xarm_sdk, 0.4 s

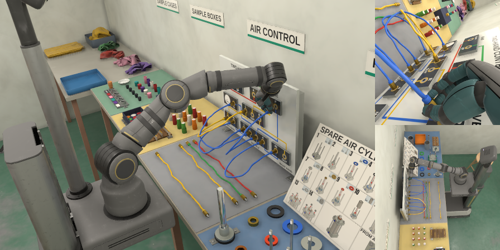R 634 34 269, 34 0 -94, 1 100 0, 9, tips 12 28 104, 18 50 105, 4 51 105. Base. Camera -82 -921 881, 34 81 -48, 89 -44 -12
arm.set_servo_cartesian([634.1, 33.9, 268.5, -179.9, 19.7, 179.6])
arm.set_gripper_position(97)
arm.move_thumb(12.2, 28.4, 104.5)
arm.move_index(17.7, 49.5, 104.8)
arm.move_middle(3.9, 50.9, 104.9)
base.move(0.0, 0.0, 0.0)

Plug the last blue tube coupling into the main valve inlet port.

arm.set_servo_cartesian([640.6, 32.9, 268.2, -179.9, 19.8, 179.6])
arm.set_gripper_position(0)
arm.move_thumb(14.0, 44.6, 98.4)
arm.move_index(17.4, 38.7, 100.9)
arm.move_middle(3.9, 45.6, 102.8)
base.move(0.1, 0.0, 0.0)
